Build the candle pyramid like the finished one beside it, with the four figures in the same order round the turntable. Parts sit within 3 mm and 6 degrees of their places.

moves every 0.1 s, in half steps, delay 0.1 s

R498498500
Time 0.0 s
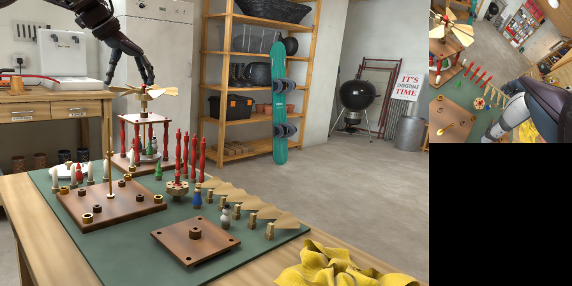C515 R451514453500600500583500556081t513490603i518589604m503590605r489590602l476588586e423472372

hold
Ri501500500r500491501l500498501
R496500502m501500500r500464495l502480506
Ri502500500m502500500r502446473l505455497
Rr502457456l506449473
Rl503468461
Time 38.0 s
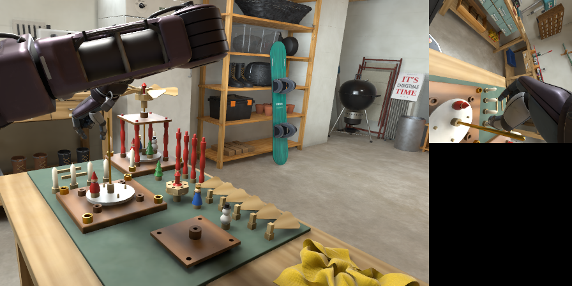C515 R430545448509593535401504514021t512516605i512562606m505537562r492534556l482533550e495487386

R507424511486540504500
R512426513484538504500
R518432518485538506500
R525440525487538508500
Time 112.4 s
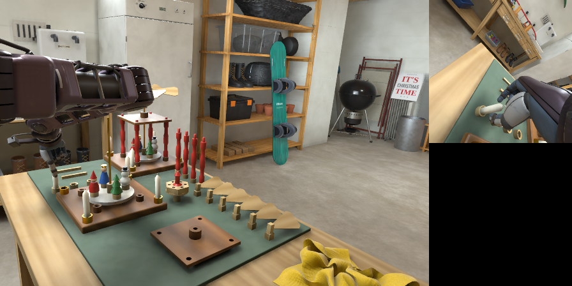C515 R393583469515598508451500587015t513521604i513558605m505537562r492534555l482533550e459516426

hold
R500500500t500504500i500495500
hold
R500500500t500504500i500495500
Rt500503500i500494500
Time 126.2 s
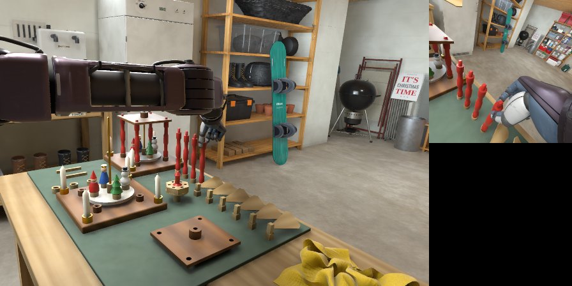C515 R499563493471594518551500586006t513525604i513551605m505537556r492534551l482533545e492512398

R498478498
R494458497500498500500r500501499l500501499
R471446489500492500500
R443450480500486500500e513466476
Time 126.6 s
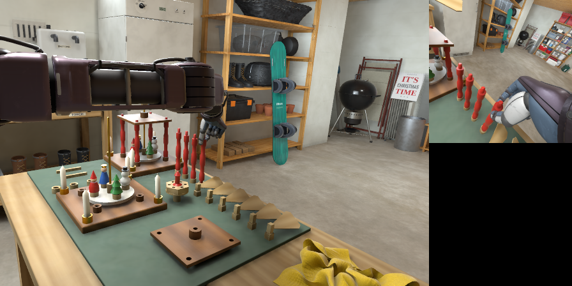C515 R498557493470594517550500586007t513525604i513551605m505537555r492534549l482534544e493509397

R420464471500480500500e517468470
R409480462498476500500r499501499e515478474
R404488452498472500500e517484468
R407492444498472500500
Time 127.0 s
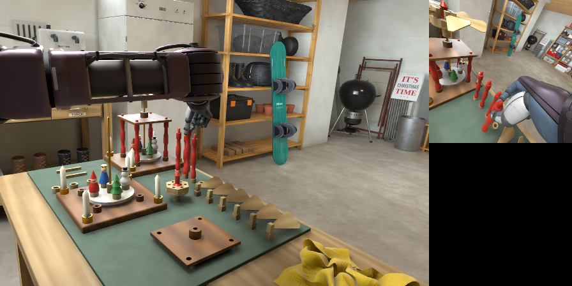C515 R480551485468594512535500594007t513525604i513551605m505537555r491535548l482535544e496503391

R418492433500472502500
R429492421500472502500
R442492414498472502500
R452494409498472500500
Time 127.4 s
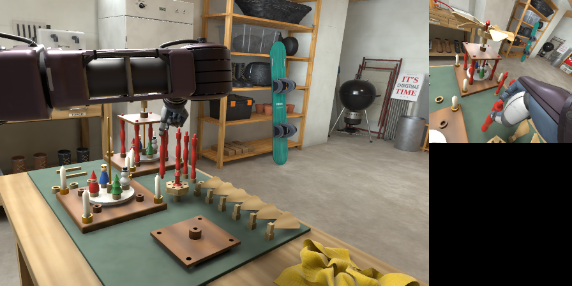C515 R465550470466594505517500599007t513525604i513551605m505537555r491535548l482535544e500503382

R460498416498476500500
R468504427498482502500e515502450
R476512446498486502500e510502463
R484518466
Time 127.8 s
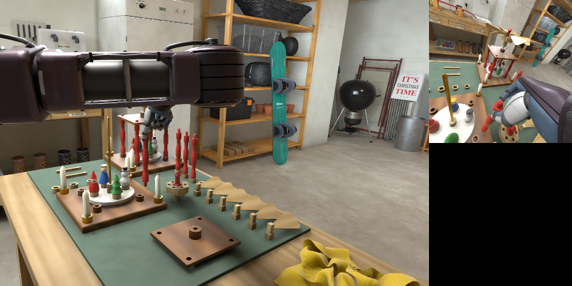C515 R459550456465594501504501600007t513525604i513551605m505537555r491535548l482535544e503503372

R490514483500496500500
R495506494500498500500
hold
hold
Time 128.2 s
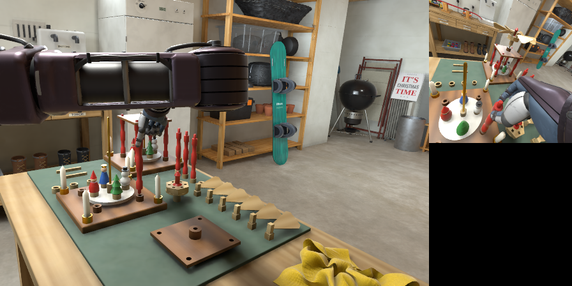C515 R458552453465594500502501600007t513525604i513551605m505537555r491535548l482535544e504504370

R498498500
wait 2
R498500500
hold
R500500500
hold
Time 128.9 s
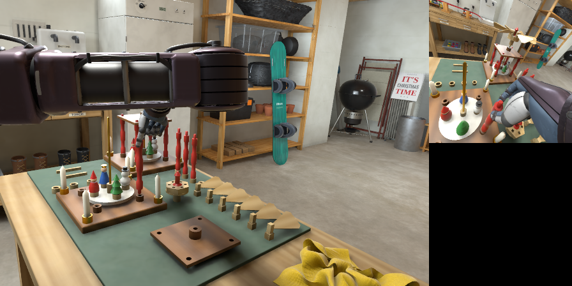C515 R458553453465594499501501600007t513525604i513551605m505537555r491535548l482535544e504504370

R498498500t502508498
hold
hold
R496500502
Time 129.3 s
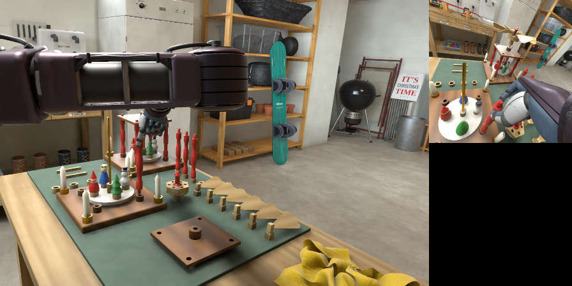C515 R458552453465594499502501600007t513525604i513551605m505537555r491535548l482535544e504504370

R496504504
R496508504
R498508500
R498508498
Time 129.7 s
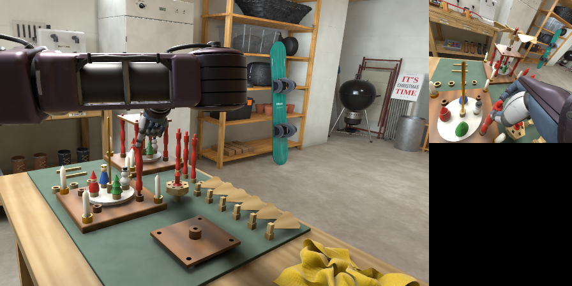C515 R458554454465594499501501600007t513525604i513551605m505537555r491535548l482535544e503505371

R498508498
R498510500
R498510500
R498510500
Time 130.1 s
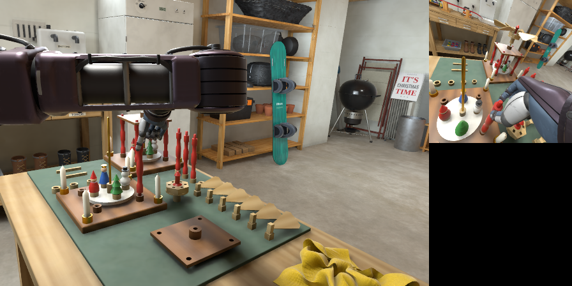C515 R458556454465594499501501600007t513525604i513551605m505537555r491535548l482535544e503505371

R498508498
R498508498
R498506498
hold
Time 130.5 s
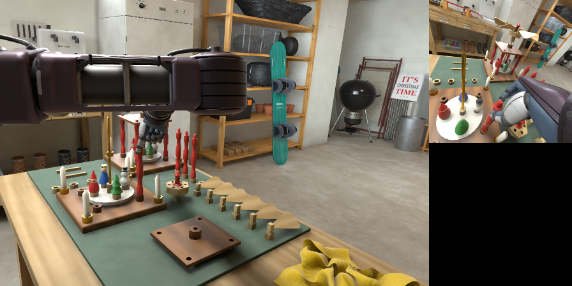C515 R458558454465594500501501600007t513525605i513551605m505537555r491535548l482535544e503506372

hold
Rt500506499i501494498
Rt500502500i500498500
Rt500499500i500501500
Rt500497500i500503500
Rt500495500i500505500
Rt500495500i500507500m500499503r500499502l500500502
Rt500498500m500498504r501498503l500499503
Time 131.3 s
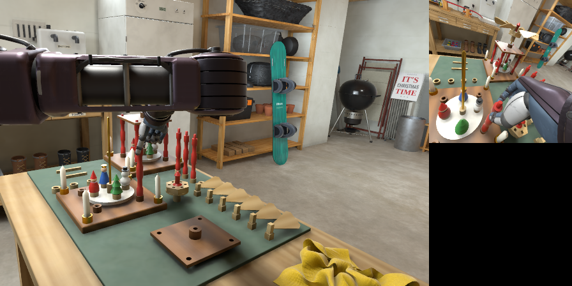C515 R458558454465594499502501600014t513520605i513556606m505537555r491535549l482535544e503506372

Rm500500506r500499505
Rm500501505l501498503
Rr500500503l501499503
Rt499501500
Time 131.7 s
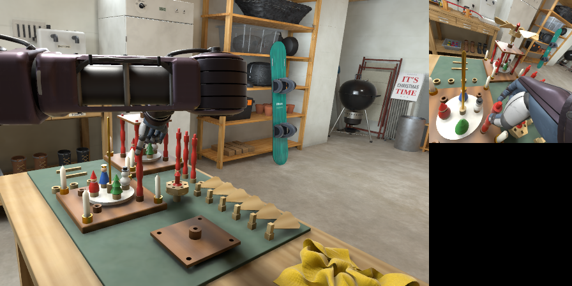C515 R458558454465594499501501600016t513520605i513559606m505537562r492534555l482533549e503506372

Rr500500502
Ri500499500l500500501
Rl500500501
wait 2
R498478500t500498500i499502500
R500456504
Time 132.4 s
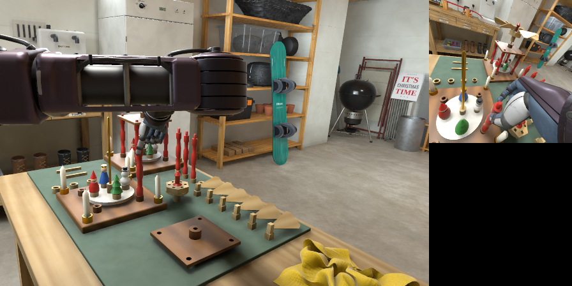C515 R458557454465594499502501600015t512520605i513559606m505537562r492534556l482533550e503506371

R512446521500508500500t500498500
R527452541500518500500i500501500
R541470564500526500500e490482533
R553488579500532498500e485484546
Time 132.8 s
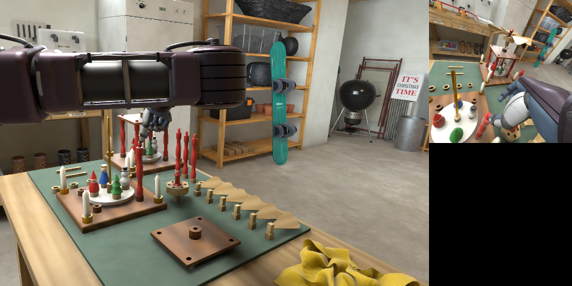C515 R463547461465594503512501599018t512518605i513561606m505537562r492534556l482533550e502502375

R558500584502536498500
R558504584502538498500
R558506582502538500500
R556506582502538498500
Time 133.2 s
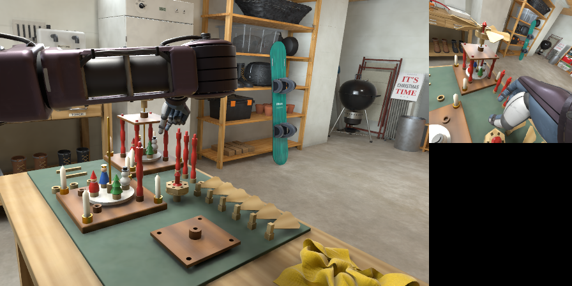C515 R474548476467594510533501594018t512518605i513561606m505537562r492534556l482533550e498502386

R556508582502538498500
R553508581500536498500e459500567
R550510571500532498500
R543514562502526498500
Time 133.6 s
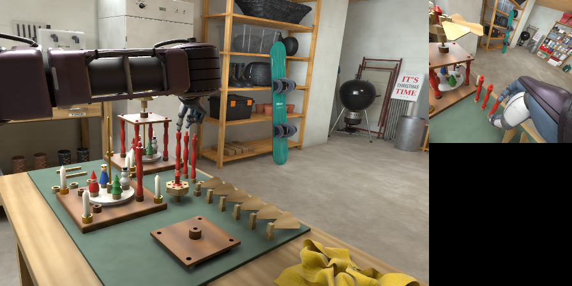C515 R486549493470594518555501583018t512518605i513561606m505537562r492534556l482533550e491502400

R531520545502518498500
R519520530502512498500
R508514513
R500506504
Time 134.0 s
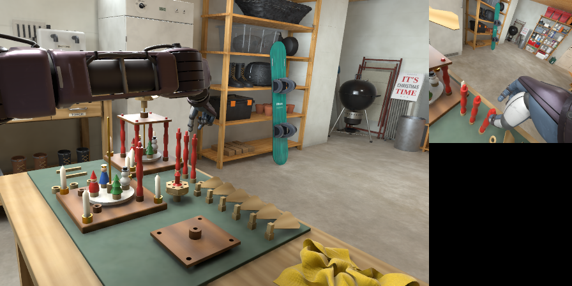C515 R492553502473594522565501576018t512518605i513561606m505537562r492534556l482533550e485506406

hold
hold
hold
hold
R498520498
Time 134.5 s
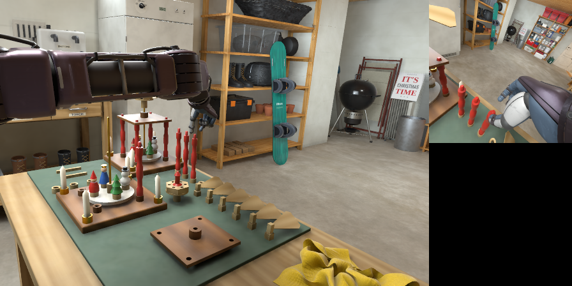C515 R492553502474594522565500576018t512518605i513561606m505537562r492534556l482533550e485506407

R496540500
R496546500
R496536500
R498520498
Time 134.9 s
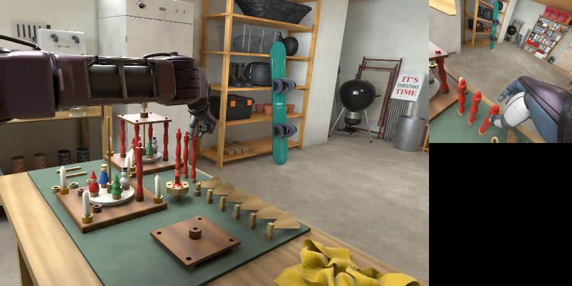C515 R492562502474594522565500576018t512518605i513561606m505537562r492534556l482533550e485510407

hold
hold
hold
Rt500506500i500494500
hold
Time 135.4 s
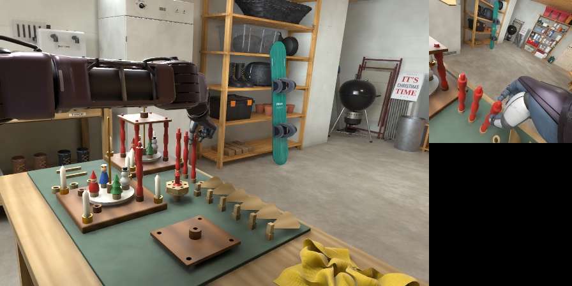C515 R492563502474594522565500576014t512521605i513558606m505537562r492534556l482533550e485511407

Rt500506500i500494500
Rt500505500i500493500
Rt500505500i500494500
Rt500505500i501493500
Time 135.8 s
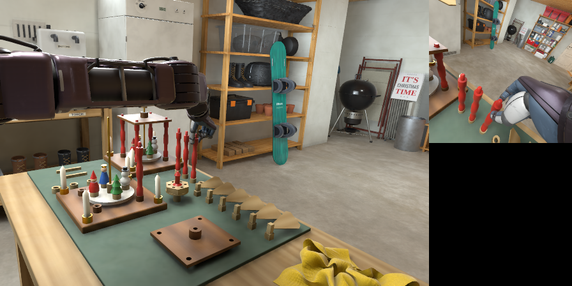C515 R492563502474594522565500576007t512525605i513553606m505537562r492534556l482533550e485511407

Rt501504498i501495498
Rt501508497i502491496m500500498r500500497l500500498
Ri501492497m500500497l501500498
Rt501511498i501491498
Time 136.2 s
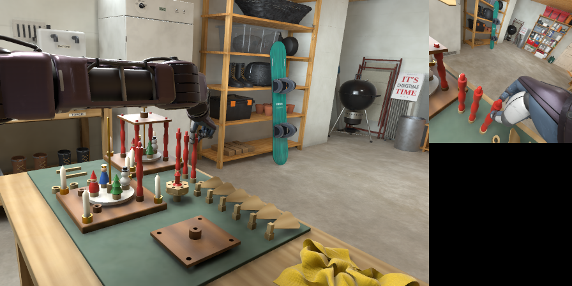C515 R492563502474594522565500576006t513526604i513551605m505537560r492534554l482533548e485511407

R496498498t501510498m500500497r500500498l501500498
hold
hold
Ri502490497m500500497r500500498l500500498
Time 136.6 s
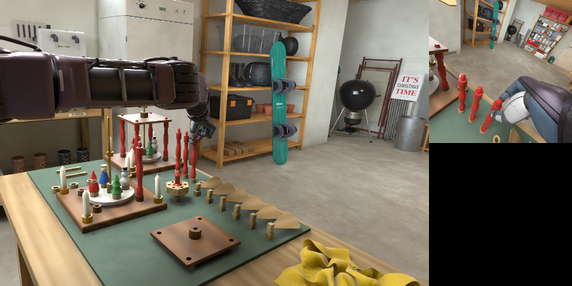C515 R492563502474594522565500576006t513526605i513552606m505537557r492534552l483533546e485511407

hold
hold
R498474498m500500498r500501498l500501499
R497446494500498500500
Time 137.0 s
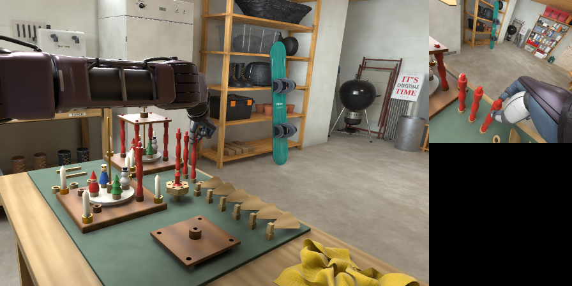C515 R492561502474594522565500576006t513526605i514551606m506537555r492534550l482533545e485510407

R499424474500488500500e525460471
R502420447500476500500e542456447
R507436417500466500500
R508458394500462500500
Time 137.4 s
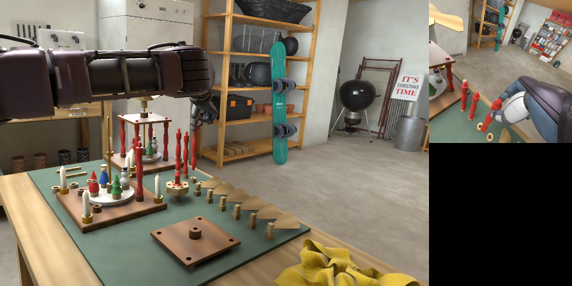C515 R493546490471594517551500586006t513526605i514551606m506537554r492534549l482534544e492502397

R507480384500460500500
R505492383500458500500
R501500385500456500500
R495504388500456500500
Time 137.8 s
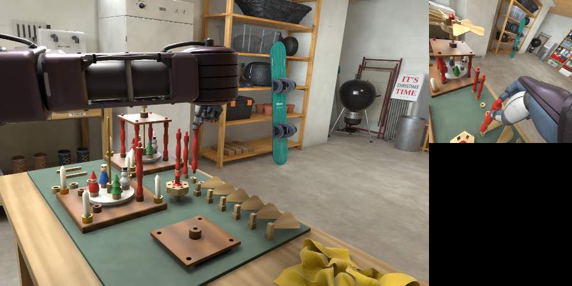C515 R494545470468594510528499596006t513526605i514551606m506537554r492534549l482534544e502504375

R482504393498456502500
R467504399498456502500e511506420
R447506407498456500500
R429506421500458500500
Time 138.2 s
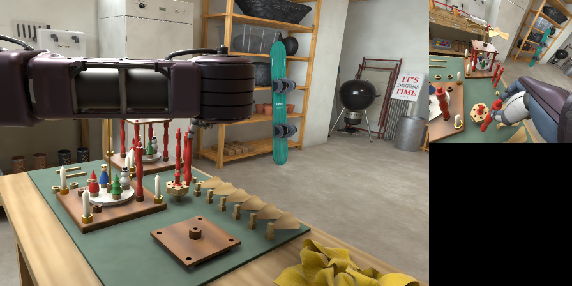C515 R488546449466594500499499600006t513526605i514551606m506537554r492534549l482534544e505506359

R413506439500458500500
R400506453498456502500
R390506468498456502500
R383506481498458500500
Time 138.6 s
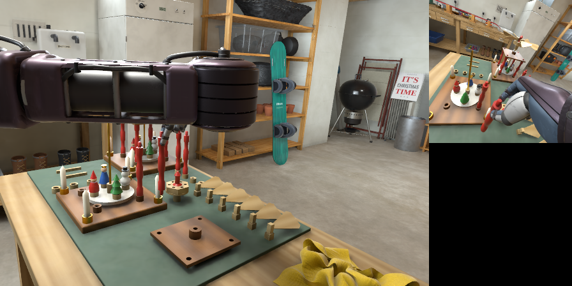C515 R466547438468594489466499594006t513526605i514551606m506537554r492534549l482534544e505507356

R378506488500458500500
R380506489500460500500e494496555
R390510488500466502500e492494555
R406512490500472502500
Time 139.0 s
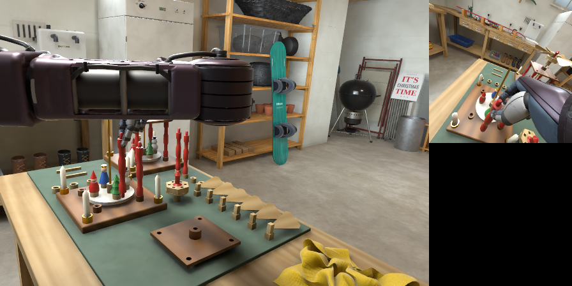C515 R444549436472594481443499582006t513526605i514551606m506537554r492534549l482534544e504507367

R429518492500480502500
R451520495500486500500
R473516497
hold
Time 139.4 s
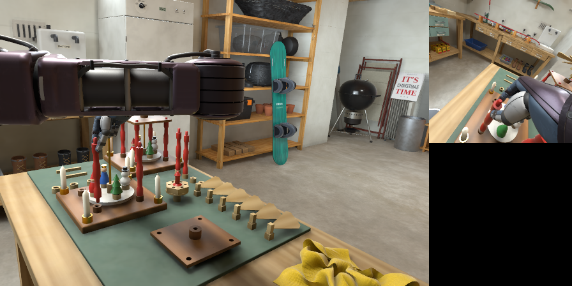C515 R435552435473594479437500577006t513526605i514551606m506537554r492534549l482534544e503508375

hold
hold
R500500500
R500504502
R500506502
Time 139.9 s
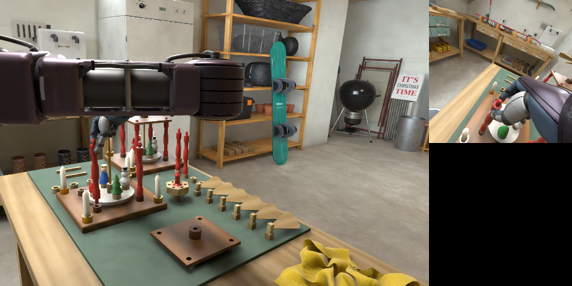C515 R436552435473594479437499577006t513526605i514551606m506537554r492534549l482534544e503508375

R498510500
R498510498
R498512498
R498510500
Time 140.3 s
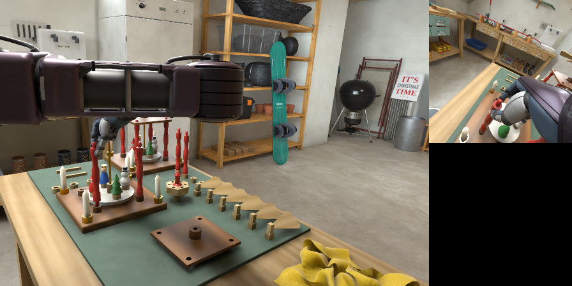C515 R436555435473594479437499577006t513526605i514551606m506537554r492534549l482534544e503509375

R498510500t502509498r500501499l500501499
R496510500
R498512498
R498510498
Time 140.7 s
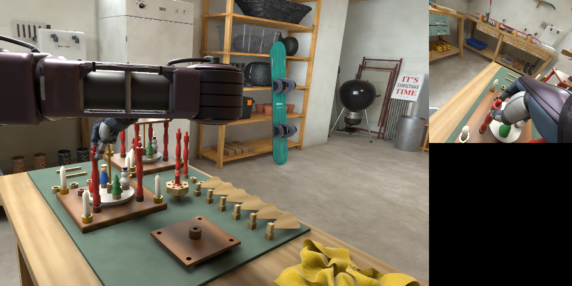C515 R436557435473594479437499577006t514526605i514551606m506537554r492535548l482535543e503510375

R498504500
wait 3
Rt500505499i500495499
Rt499500500i500499500
Rt500498500i500502500
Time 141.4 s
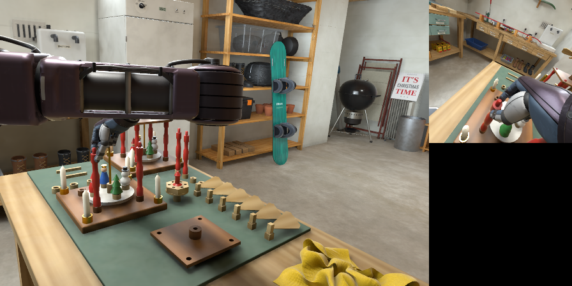C515 R436558435473594479437499577008t513524605i513552606m506537554r492535548l482535543e503510375

Rt500496500i500504500
Rt500493499i500509499m500500502r500500501l500500501
Rt500495499i500507499m500499504l500499503
Rt500498499i500503499m500500505r500499505
Ri499500500m500500505l501498503
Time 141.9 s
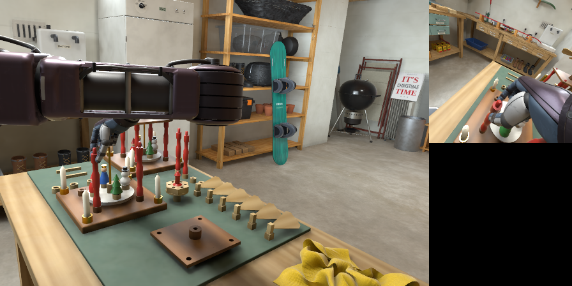C515 R436558435473594479437499577017t513519604i513560605m506537557r492535549l482534545e503510375

Rt499501500m500500504r500499503l501499503
Rm500500503r500500502l501499502
Ri500499500
Rr500500502l500500501
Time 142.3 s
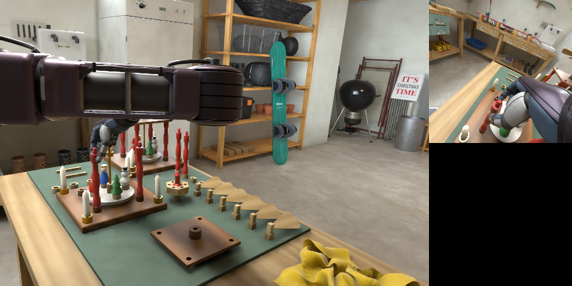C515 R436558435473594479437499577016t512520604i512559606m506537561r492534553l483533548e503510375

Rl500500501
Rl500500501
Rm500500501l500500501
R498494498t500498500i500502500
R498474498
R500450500500502500500
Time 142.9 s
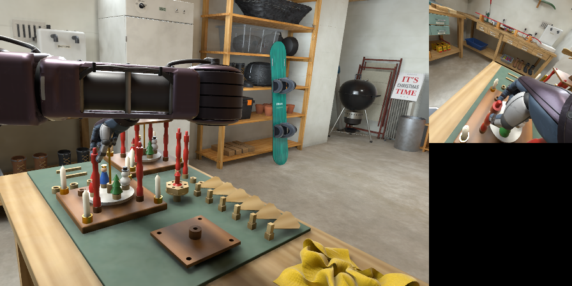C515 R436554435473594479437499577018t512518604i513560606m506537563r492534555l482533550e503510375

R513428509500512500500
R532420517500524500500e504460477
R555436528500534500500e505470471
R573462538500540500500e505484471
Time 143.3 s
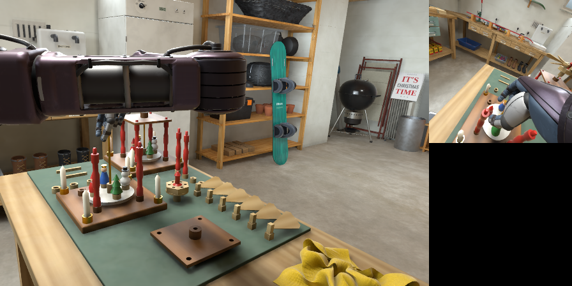C515 R442542439470594483449499586018t512518604i513561606m506537563r492534555l482533550e503503371

R581486543498542500500
R582498545500542500500
R577506544500540498500
R573510544500540498500
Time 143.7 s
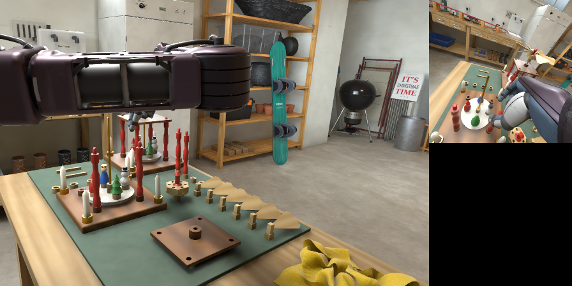C515 R458540448466594492475500597018t512518604i513561606m506537563r492534555l482533550e504503367

R568510547500542498500
R562510551500542500500
R557510558502542500500
R549510563502540498500
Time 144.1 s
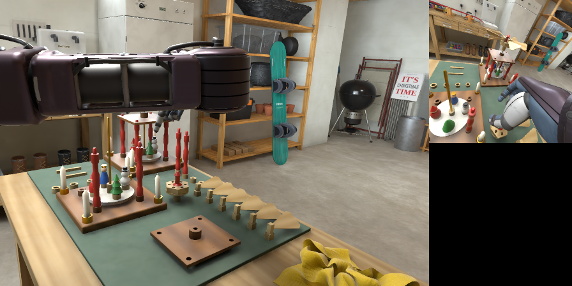C515 R472542458465594501504500600018t512518604i513561606m506537563r492534555l482533550e504504369

R540510568500540498500e489490544
R532512571500540498500e485490550
R525510576502542498500e481494561
R519510580502542498500e475498567
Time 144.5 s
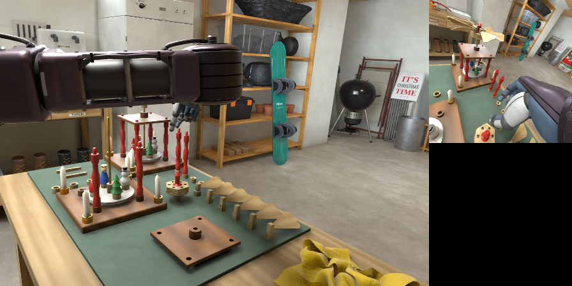C515 R480545473467594511532500595018t512518604i513561606m506537563r492534555l482533550e501502380

R512510585500540500500e468494572
R506510588500540500500
R500510593502542498500
R498512593502542498500
